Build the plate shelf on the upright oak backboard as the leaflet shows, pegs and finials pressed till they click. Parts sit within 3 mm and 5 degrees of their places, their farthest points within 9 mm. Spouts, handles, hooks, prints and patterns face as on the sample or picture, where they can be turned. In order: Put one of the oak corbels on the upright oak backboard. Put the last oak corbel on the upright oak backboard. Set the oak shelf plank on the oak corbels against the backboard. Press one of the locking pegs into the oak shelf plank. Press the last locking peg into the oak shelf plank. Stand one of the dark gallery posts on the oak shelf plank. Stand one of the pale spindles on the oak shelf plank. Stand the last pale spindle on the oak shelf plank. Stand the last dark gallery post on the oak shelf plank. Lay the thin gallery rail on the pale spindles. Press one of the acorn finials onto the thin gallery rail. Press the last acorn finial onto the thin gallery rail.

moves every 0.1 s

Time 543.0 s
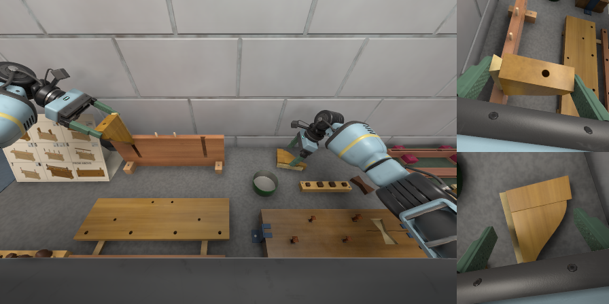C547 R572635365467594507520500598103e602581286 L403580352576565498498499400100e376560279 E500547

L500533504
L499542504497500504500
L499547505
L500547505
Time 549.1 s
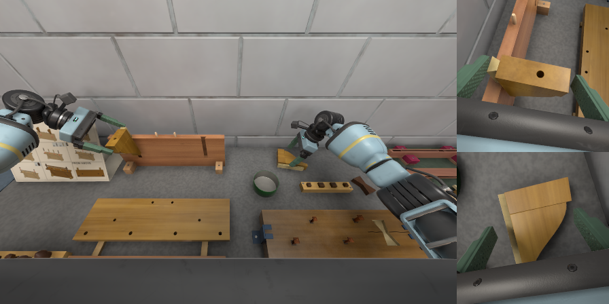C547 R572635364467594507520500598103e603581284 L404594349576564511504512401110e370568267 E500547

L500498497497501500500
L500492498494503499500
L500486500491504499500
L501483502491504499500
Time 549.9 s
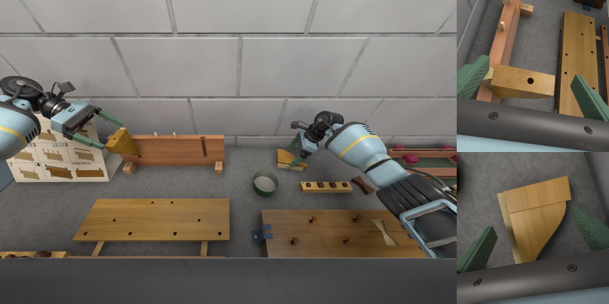C547 R572635365467594507520500598103e603581284 L404587346576565496498497400110e373565272 E500547

L501503484
L501507492499500500500
L501511498
L500513500500500501500
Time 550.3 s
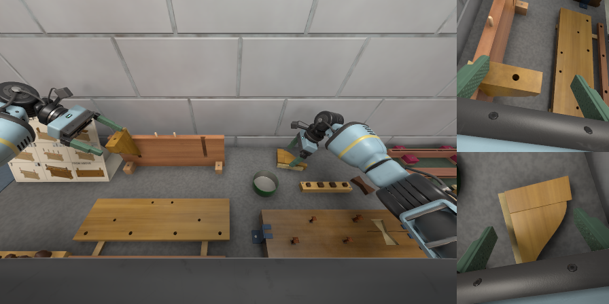C547 R572635365467594507520500598103e603581285 L405589342576564496498497400110e370566268 E500547

L500515500
L500519500
L499523499496500502500
L499528499
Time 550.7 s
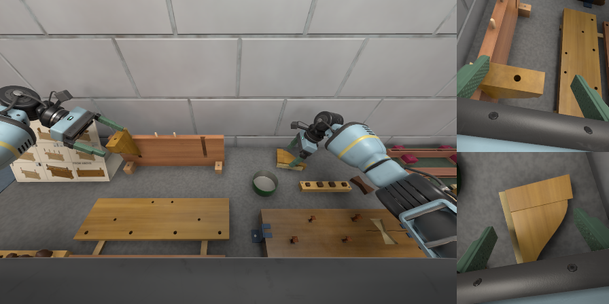C547 R572636365467594507520500598103e602581286 L405590343577564500498503400110e369567268 E500547

L499532499493500504500
L499536498
L499540497488499505500
R498502503 L498503504500500500500
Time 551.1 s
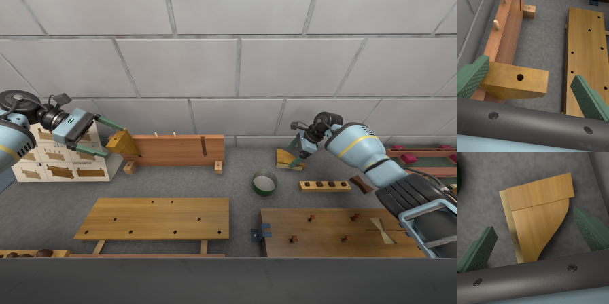C547 R571636365466594507520500598103e602582286 L404591344578563504498510400110e368569267 E500547

L497503504499500500500
hold
hold
hold
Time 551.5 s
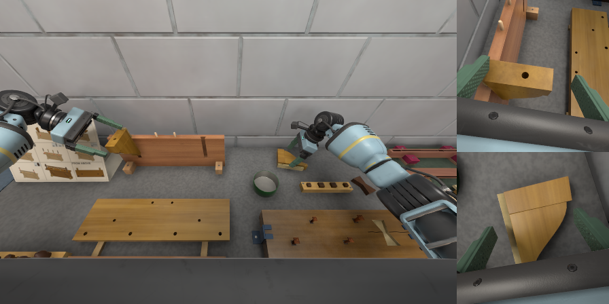C547 R572636364467594507520500598103e603581284 L404591344579561506498513401110e369568265 E500547

L500502499496500501500
L499498500493500504500
L499494499489500507500
L499491498486499508500
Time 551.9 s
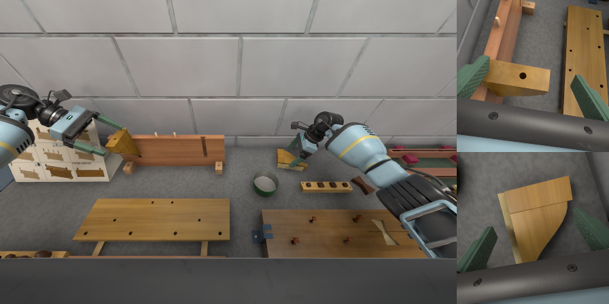C547 R572636364467594507520500598103e603581284 L404590344575566500498503400110e370566268 E500547

L499490499487499508460
L500495505492500505460
L501500511497500502460
L501502515500500500460
